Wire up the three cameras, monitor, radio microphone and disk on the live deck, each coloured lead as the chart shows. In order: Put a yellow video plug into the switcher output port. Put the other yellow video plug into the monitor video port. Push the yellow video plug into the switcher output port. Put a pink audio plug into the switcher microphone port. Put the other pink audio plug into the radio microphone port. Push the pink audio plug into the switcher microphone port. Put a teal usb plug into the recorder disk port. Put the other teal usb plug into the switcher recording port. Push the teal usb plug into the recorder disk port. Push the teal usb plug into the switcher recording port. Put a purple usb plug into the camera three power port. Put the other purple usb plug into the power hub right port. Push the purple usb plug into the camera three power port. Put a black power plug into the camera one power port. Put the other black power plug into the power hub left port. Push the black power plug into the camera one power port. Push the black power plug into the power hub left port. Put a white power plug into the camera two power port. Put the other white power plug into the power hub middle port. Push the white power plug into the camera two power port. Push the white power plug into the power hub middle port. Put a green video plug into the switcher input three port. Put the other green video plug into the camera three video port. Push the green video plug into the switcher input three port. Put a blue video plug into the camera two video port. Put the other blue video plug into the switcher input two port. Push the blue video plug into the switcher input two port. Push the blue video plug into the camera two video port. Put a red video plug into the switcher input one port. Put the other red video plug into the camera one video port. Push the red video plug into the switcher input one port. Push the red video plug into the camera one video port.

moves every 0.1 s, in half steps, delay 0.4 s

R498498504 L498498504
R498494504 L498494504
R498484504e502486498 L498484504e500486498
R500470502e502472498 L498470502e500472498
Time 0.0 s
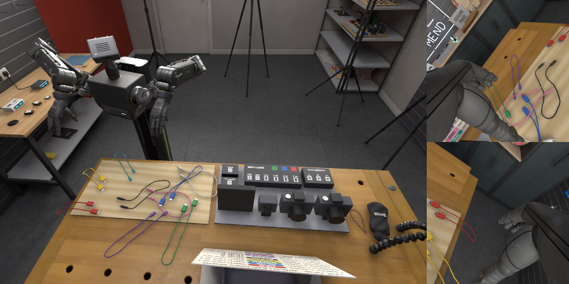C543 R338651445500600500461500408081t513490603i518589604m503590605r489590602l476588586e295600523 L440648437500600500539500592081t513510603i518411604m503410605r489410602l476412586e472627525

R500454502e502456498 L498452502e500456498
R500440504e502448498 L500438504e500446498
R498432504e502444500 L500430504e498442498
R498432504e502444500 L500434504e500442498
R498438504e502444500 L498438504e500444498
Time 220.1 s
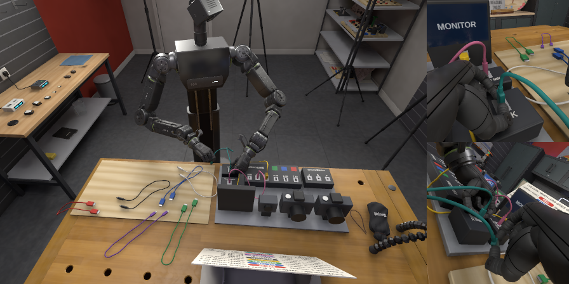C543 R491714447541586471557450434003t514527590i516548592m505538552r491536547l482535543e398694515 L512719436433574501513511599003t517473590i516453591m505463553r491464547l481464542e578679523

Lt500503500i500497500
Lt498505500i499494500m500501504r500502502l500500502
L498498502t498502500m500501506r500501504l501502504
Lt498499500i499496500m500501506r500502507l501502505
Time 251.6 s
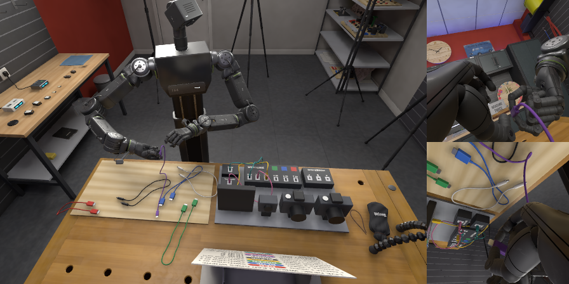C543 R439678425597495477516586549003t514526590i515547592m506538553r491536547l482535543e349658485 L443672433431548446517584552025t513486591i514435592m506464562r492466555l482467550e539688507

hold
hold
R504498502
L504498504
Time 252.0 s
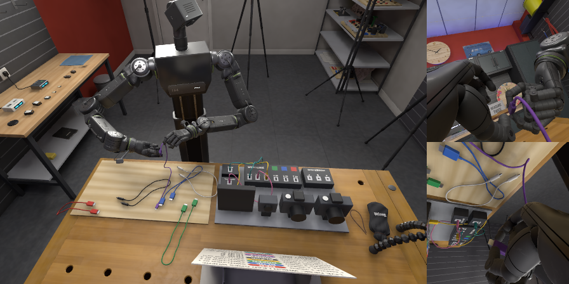C543 R439677425597496475517584552003t514526590i515547592m506538553r491536547l482535543e349657486 L443672432431548446517584552025t513486591i514435592m506464562r492466555l482467550e539688507

hold
R504498504
hold
hold
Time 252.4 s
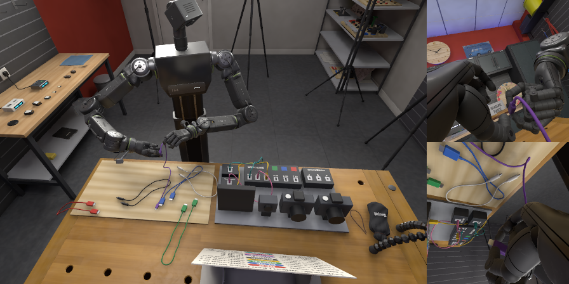C543 R439677425597496476517584552003t514526590i515547592m506538553r491536547l482535543e349657485 L443672432431548446517584552025t513486591i514435592m506464562r492466555l482467550e539688507

hold
L494502494492502498500t500497500i500503500
L484508488486502494500t501495500i500505500
L474514480482504492500
L468518478484504492500i501505500
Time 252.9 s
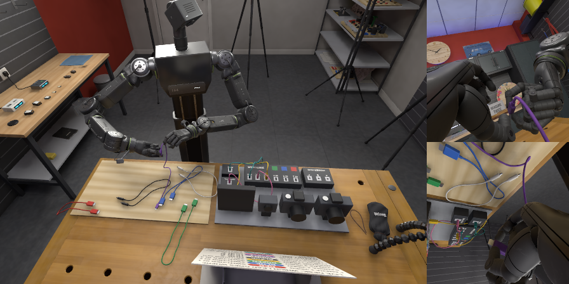C543 R439677425597496476517584552003t514526590i515547592m506538553r491536547l482535543e349657485 L443672432431548446517584552025t513486591i514435592m506464562r492466555l482467550e539688507

L470518478488502494500i500505500
L476514482t500498500i501505500
L486510490t500497500i500505500
Lt500497500i500505500
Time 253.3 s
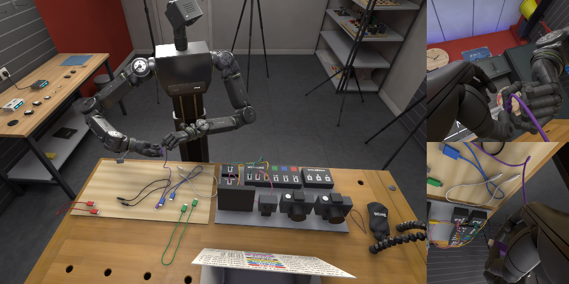C543 R439677425597496476517584552003t514526590i515547592m506538553r491536547l482535543e349657485 L440674429432546443521587545017t514481591i514440592m506464562r492466555l482467550e534690507

Lt501496500i501505500
L502498502i501505500
Lt500496500i500505500
Lt500496500i500500499
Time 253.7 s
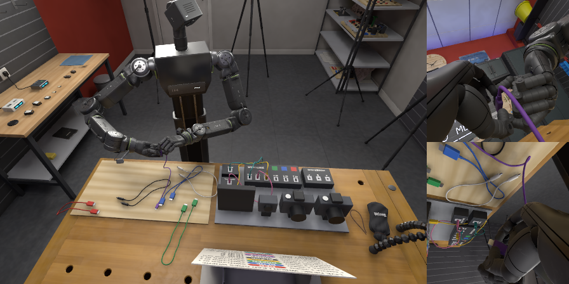C543 R439677425597496476517584552003t514526590i515547592m506538553r491536547l482535543e349657485 L436676427432545442522588542011t514479591i515447592m506464562r492466555l482467550e530691506

Li500499499
R502498502 Lt500497500
Lt500500498i500502499
Lt500496496i501507497m500500498r500500498l501500499
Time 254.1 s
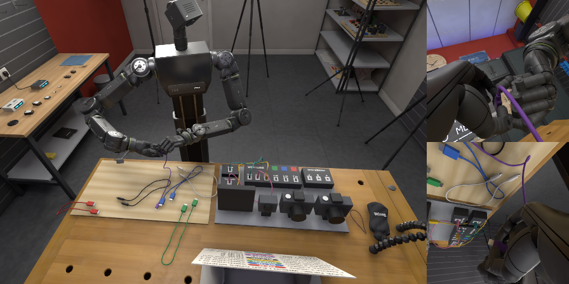C543 R439677425597496476517584552003t514526590i515547592m506538553r491536547l482535543e349657485 L436676426432545442522588543005t515475591i515451592m506464562r492466555l482467550e530691506

Lt501491495i502511495m500500497l501500498
Lt501490495i502511494r500500497
Lt501489495m500500497l501500498
Li502511494m500500497r500500498l500500498
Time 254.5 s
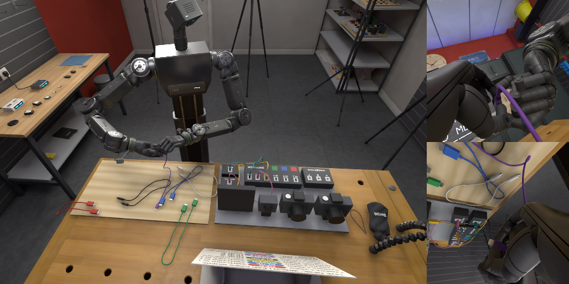C543 R439677425597496476517584552003t514526590i515547592m506538553r491536547l482535543e349658485 L436676426432545442522588543003t514473590i515451591m506464562r492466555l482467550e530691506

Lr500500498l500500498
Rt502508497i502492495 Lm500500497r500500498l500500498
Rt500501499i500498499
Rt500499500i500501500 Lm500500497r500500498l500499498
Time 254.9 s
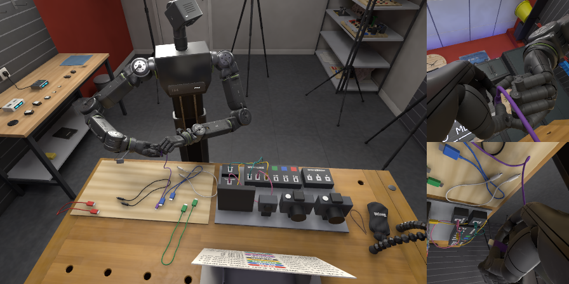C543 R439677425597496476517584552003t514526590i515547592m506538553r491536547l482535543e349658485 L436676426432545442522588543003t515472590i516451591m506464558r492467552l483467547e530691506

Rt500498500i499502500
Rt500497500i500502499
Rt500497500i500502499 Lt502489495m500499499r500499499l500499499
Rt500493500i499509499m500499503r500500501l500499502
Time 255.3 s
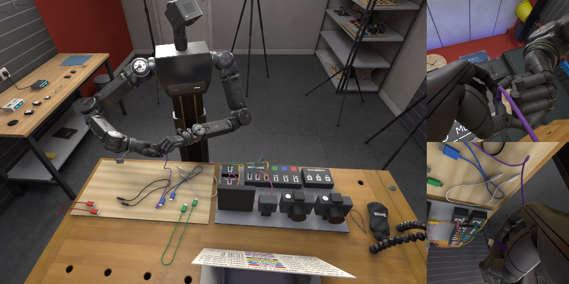C543 R439677425597496476517584552004t514526590i515548593m506538553r491536547l482535543e349657485 L436676426432545442522588543002t514472590i517452592m506464555r492467550l482467545e530691506

Rt500495500i499509500m500499506r500499503l500499503
Rt500498500i499507500m500499507r500497504l501498505
Rm500500505r500499505l500499503 Li501512493r499499499l500499499
Rm500500504l500500502
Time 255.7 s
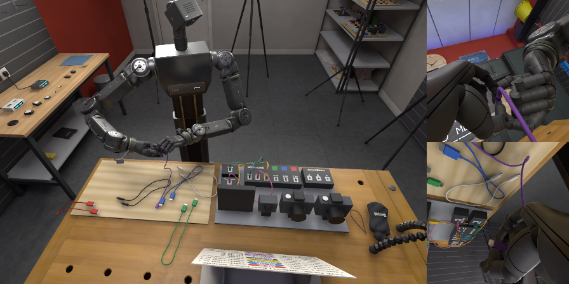C543 R439677425597496476517584552010t514522590i515552592m506537553r491536547l482535543e349658485 L436676426432545442522588543003t514472590i517452592m506463553r492466548l482465544e530691506

Rr500500503l500500501
R500498504r500500502l500500501
R496498504r500500502l500500501
R488500506l500500501
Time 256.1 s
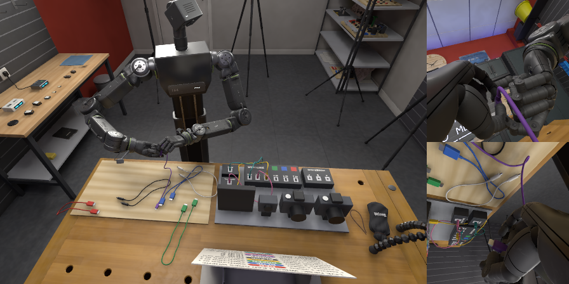C543 R439677425597496476517584552015t514519590i514559592m506536560r491534552l482533547e349658485 L436676426432545442522588543003t514472590i515452592m506463553r492465548l482465543e530691506

R478500508r500500501l501500501
R468500512
R456500516
R450500518
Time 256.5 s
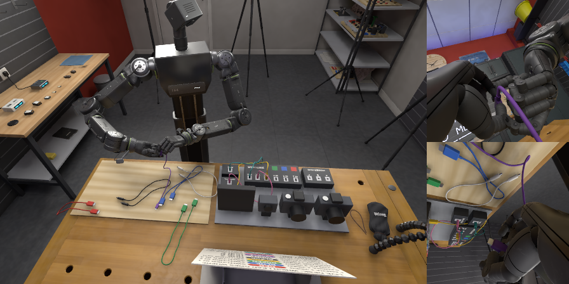C543 R439677425597496476517584552015t514520590i514559592m506536562r491534555l481534548e349657485 L436676426432545442522588543003t515472590i515452592m506463553r491465547l482464543e530691506

R446500518l500499501
R454500516
R470500510
hold
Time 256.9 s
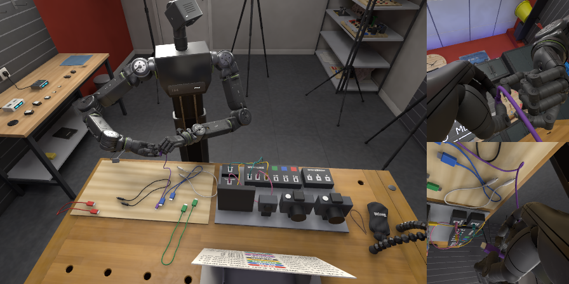C543 R433678427597496475517584552015t514520590i514559592m506536562r491534555l482533549e347656488 L436676426432545442522588543003t515472590i515452592m506463553r491465547l482464543e530691506

Lt502489495r500499499
hold
R502498504
Rt500498501i500502500 L500498502
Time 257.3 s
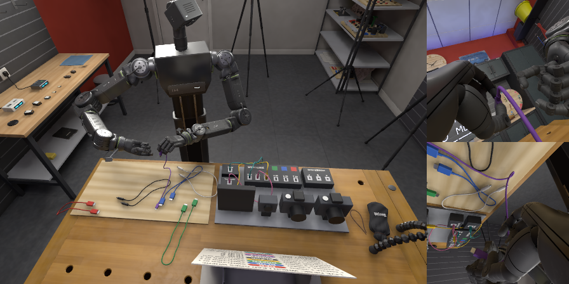C543 R426678429597496475517584552015t514520590i514559592m506536562r491534555l482532550e343653492 L436676427432545442522588543003t515472590i515452592m506463553r491465547l482464543e530691506

R494504504488492502500t499494501i499506500 L486488502488504492500
R484512504472484504500i499506500 L468474500476506480500
R470524504452472508500t500496500 L446456498458512466500
R458532502436462512500 L426442497442514454500
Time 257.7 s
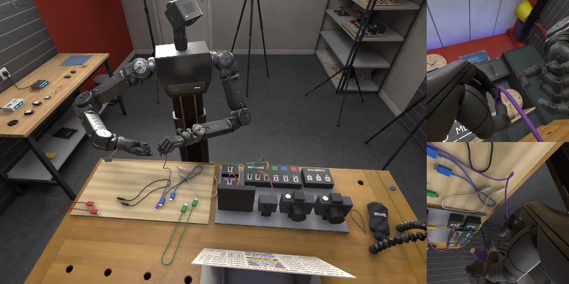C543 R426678429597496476517584552015t514520590i514559592m506536562r491534555l482532550e343653493 L436676426432545442522588543003t515473590i515452592m506463553r491464547l482464543e530691506

R450538504424454515500 L412432495432518445500
R448538504418450517500 L404424497426518441500
R448538506414450517500 L414402497434518445500
R448538506414448515500 L432376499446514456500e487318390
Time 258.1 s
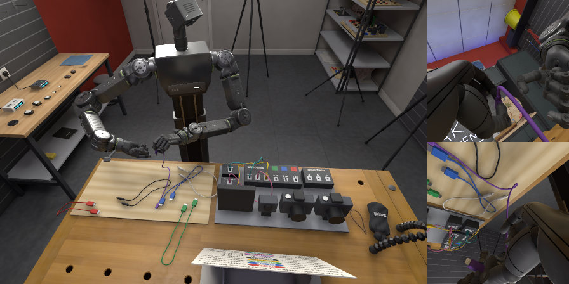C543 R422681429599495488509593535024t513514591i513565592m506536562r491534555l482532550e342653494 L429671426436544437537589525003t515473591i515452592m506463553r491464547l482464543e528685498

R450538508414448515500e488490518 L458352502464510470500
R450538508414448517500 L480342502
R450536510412448517500 L494346504
R450536510412448517500 L500356506
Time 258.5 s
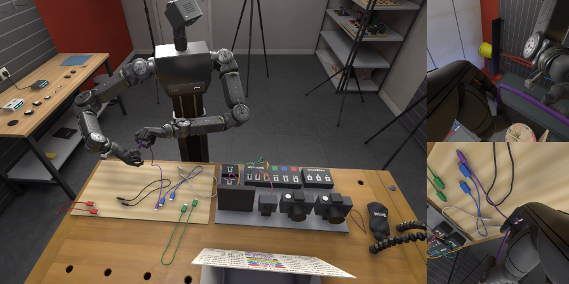C543 R415687430599502513498600497025t514513591i513565592m506536562r491534555l482532550e341653495 L416660424441539429561579493003t516473591i515452592m506463553r491464547l482464543e525672485

R450536510412448517500 L502372506
R450536510414448517500 L502388506
R450536512414448517500 L502404504
R452534512416450515500 L502418504t501489496i503511492
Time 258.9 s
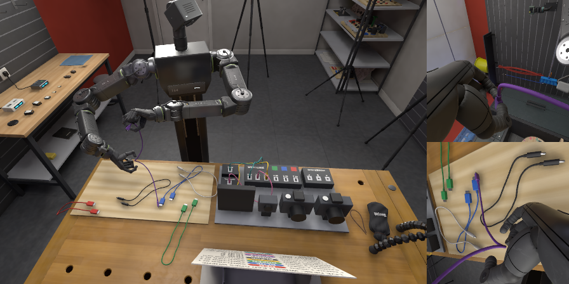C543 R405694431590525537499584445025t514513591i513565592m506536562r491534555l482532550e339651499 L412633424443536426568571482003t516473591i515452592m506463553r491464547l482464543e526638472

R456532512424456513500 L504434504
R464526512436462512500 L502450504
R476518510456474510500 L504468504
hold
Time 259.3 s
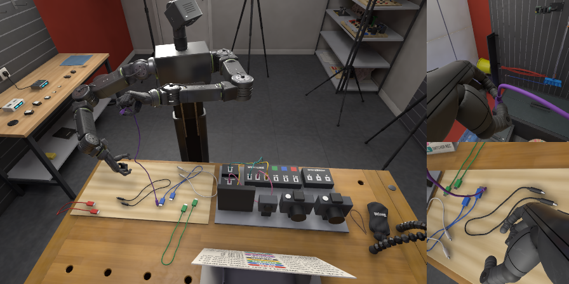C543 R396701433575551542513550415025t514513591i513565592m506536562r491534555l482532550e336649504 L412617424443536426568571482003t516473591i515452592m506463553r491464547l482464543e526622472

hold
R500498502 L502496502
hold
hold
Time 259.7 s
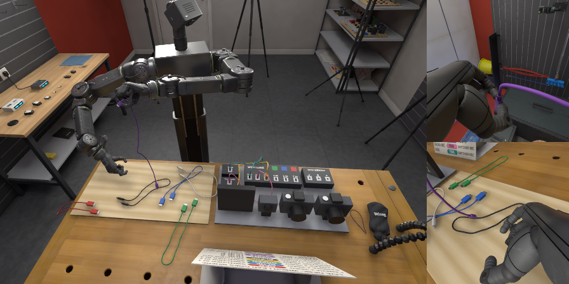C543 R391705434566565537526526407025t514513591i513565592m506536562r491534555l482532550e335648507 L412611424443536426568571482003t516473591i515452591m506463553r491464547l482464543e526617472

hold
hold
hold
Lt500489495
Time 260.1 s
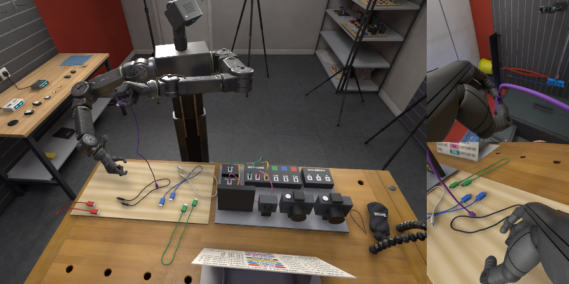C543 R391706434565567537527525407025t514513591i513565592m506536562r491534555l482532550e335647507 L412611424443536426568571482003t516473591i515452591m506463553r491464547l482464543e526617472

hold
hold
hold
hold
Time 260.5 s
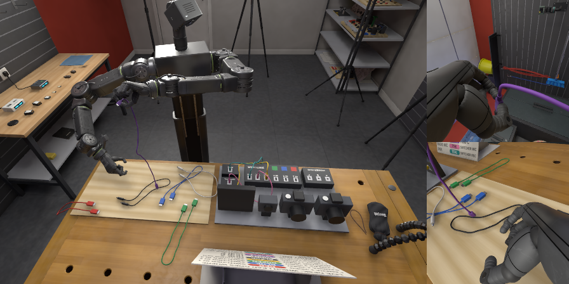C543 R391706434565567537527525407025t514513591i513565592m506536562r491534555l482532550e335647507 L412611424443536426568571482003t516473591i515452591m506463553r491464547l482464543e525617472

hold
hold
hold
hold
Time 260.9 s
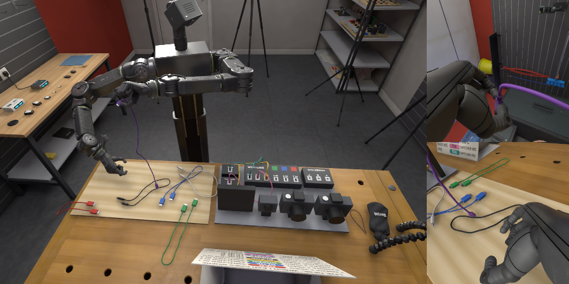C543 R391706434565567537527525407025t514513591i513565592m506536562r491534555l482532550e335647507 L412611424443536426568571482003t516473591i515452591m506463553r491464547l482464543e525617472

hold
hold
hold
hold
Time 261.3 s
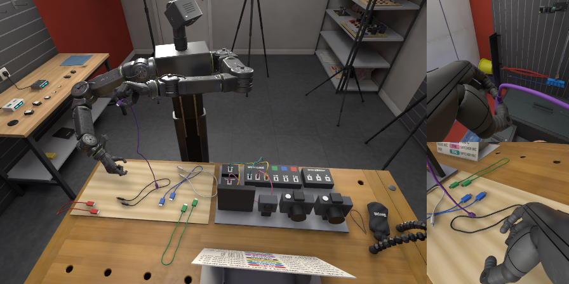C543 R391706434565567537527525407025t514513591i513565592m506536562r491534555l482532550e335647507 L412611424443536426568571482003t516473591i515452591m506463553r491464547l482464543e525617472

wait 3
L506490502492496494500t499489495
L508482502484492488500
L512476500472486480500e498434514
L516478500464480472500e496422520
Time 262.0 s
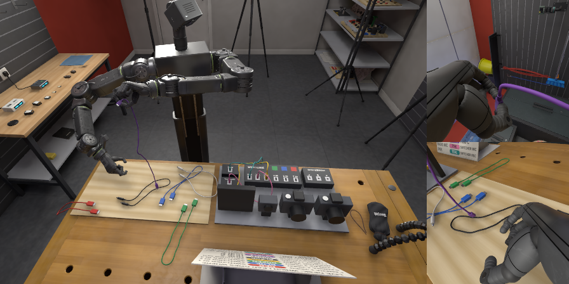C543 R391706434565567537527525407025t514513591i513565592m506536562r491534555l482532550e335647507 L412611424443536426568571482003t516473591i515452591m506463553r491464547l482464543e525617472

L518478498456476466500e492414524
L518482498452474464500e486414528
L516484496450472462500e480420528
L516488498450472462500e474424530
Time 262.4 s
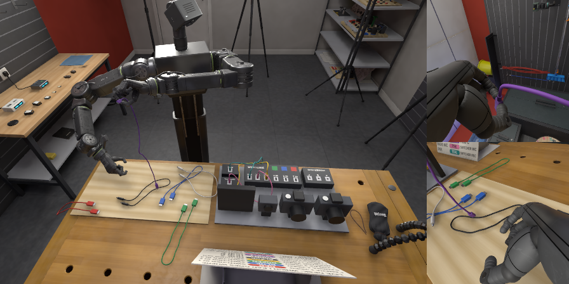C543 R391705434565567537527525407025t514513591i513565592m506536562r491534555l482532550e335647507 L414608423451532419575562479003t515473591i515452591m506463553r491464547l482464543e525609474

L514490498450472462500e468430530
L514490498450472462500
L512494498450472462500
L510496498450472462500
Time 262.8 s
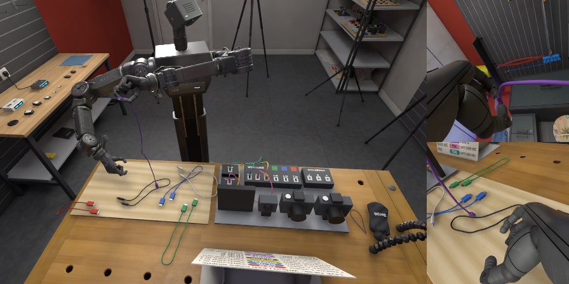C543 R391706434565567537527525407025t514513591i513565592m506536562r491534555l482532550e335647507 L416606422466519408587543477003t515473591i515452591m506463553r491464547l482464543e524599477

L510498498450472462500
L510500498452474464500
L508502498456476466500
L508504498462480472500e468494502
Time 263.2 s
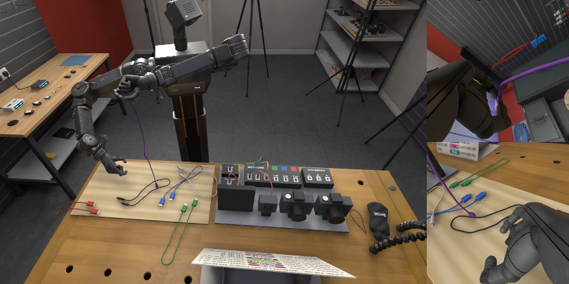C543 R391706434565567537527525407025t514513591i513565592m506536562r491534555l482532550e335647507 L419604421484495401598514483003t515473591i515452591m506463553r491464547l482464543e518587483

L506508498470484478500e478508494
L504510500480488484500e488518488
hold
L504504502494496496500
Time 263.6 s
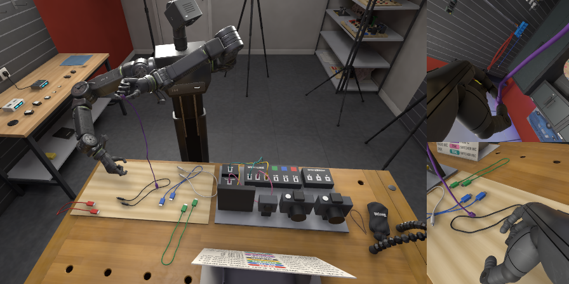C543 R391706434565567537527525407025t514513591i513565592m506536562r491534555l482532550e335647507 L420603420493476403600494494003t515473591i515452591m506463553r491464547l482464543e513583485

hold
hold
L502498504
hold
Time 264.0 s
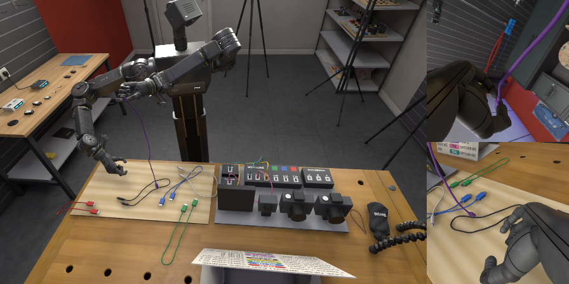C543 R391706434565567537527525407025t514513591i513565592m506536562r491534555l482532550e335647507 L420605420497466406599485502003t515473591i515452591m506463553r491464547l482464543e510584484

R508500502504504508500
R520504500510510520500
R536508500516524536500
R550514500518540552500
R560516498506558556500
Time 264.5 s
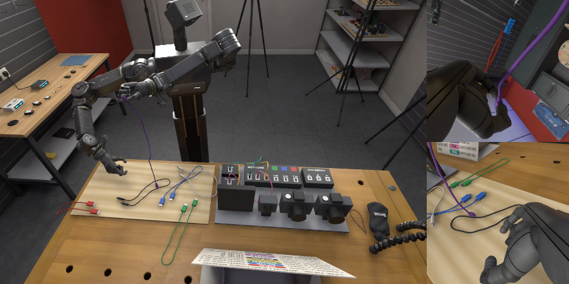C543 R391706434565567537527525407025t514513591i513565592m506536562r491534555l482532550e335647507 L420605420497465406599485502003t515473591i515452591m506463553r491464547l482464543e510585484

R564516496486572550500
R564514496462578534500
R560514498442578514500
R558512502428570491500
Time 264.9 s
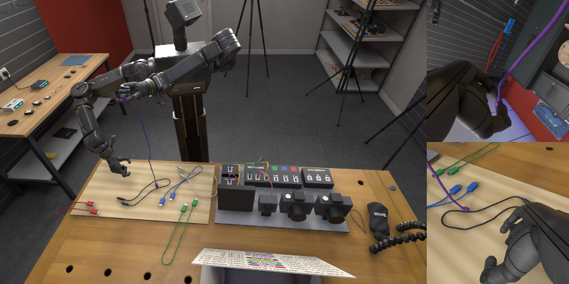C543 R397709434553578534504538407025t514513591i513565592m506536562r491534555l482532550e336647504 L420605420497465406599485502003t515473591i515452591m506463553r491464547l482464543e510585484

R554514504422562475500
R552516504418552463500
R550524500420546455500
R550532492430536459500
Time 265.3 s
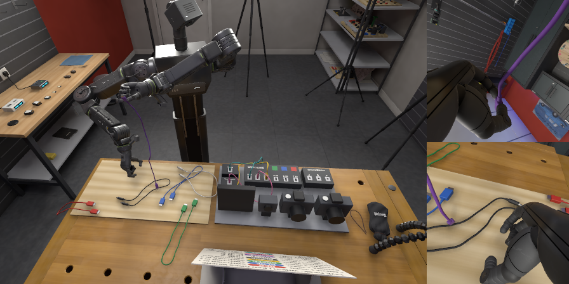C543 R405712432547588500465518408025t514513591i513565592m506536562r491534555l482532550e337652504 L421605420497465406599485502003t515473591i515452591m506463553r491464547l482464543e510585484

R550540480450524470500
R544538476470514484500e578588525
R530528480
hold
